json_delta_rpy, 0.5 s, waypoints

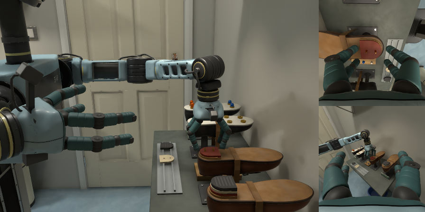R 323 -305 391, 68 73 -7, 72 -68 -17, 112, tips 19 -66 131, 19 66 131, -19 66 131, -19 -66 131. L 557 11 179, 3 -1 -100, -100 -1 -3, 59, tips 19 38 130, 19 -37 131, -19 -38 131, -19 38 131. Base. Camera 426 -735 541, -1 95 -31, 100 0 -3

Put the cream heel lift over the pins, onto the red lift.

{"right": {"position": {"x": -0.6, "y": 1.0, "z": 0.4}, "rotation": {"roll": -0.1, "pitch": -0.1, "yaw": 0.0}}, "left": {"position": {"x": -117.1, "y": 86.2, "z": -4.6}, "rotation": {"roll": -5.5, "pitch": -17.5, "yaw": 2.0}, "grip": 0.54, "thumb": {"thumb_x": 0.0, "thumb_y": 0.0, "thumb_z": 1.0}, "index": {"index_x": 0.0, "index_y": -0.3, "index_z": 0.0}, "middle": {"middle_x": 0.0, "middle_y": -0.9, "middle_z": 0.0}, "ring": {"ring_x": 0.0, "ring_y": -0.1, "ring_z": 0.0}}}
